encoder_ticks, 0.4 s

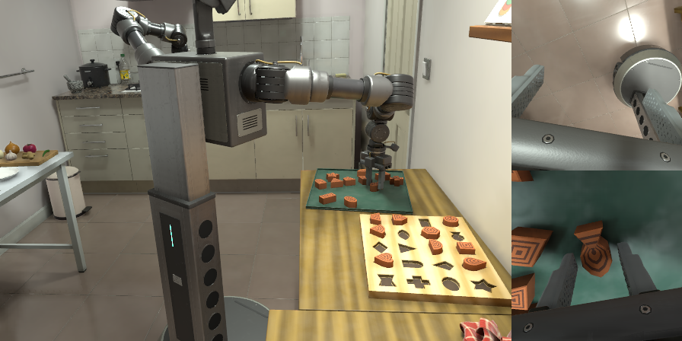R joints 81 49 -108 91 -66 -6 -33, 502 -392 812, 0 0 -100, -25 -97 0, 46. L joints -12 123 7 119 -68 25 129, 371 517 1097, 0 0 -100, 0 -100 0, 110. Torso joints 760. Base. Camera -939 -1059 1433, 71 62 -34, 65 -76 -5
2973,2603,824,3088,1295,1977,1669,46,1914,3445,2126,3397,1277,2328,3515,110,760,0,0,2048

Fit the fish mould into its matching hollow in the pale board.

2973,2602,824,3088,1295,1977,1669,23,1914,3445,2126,3397,1277,2328,3515,110,760,0,0,2048
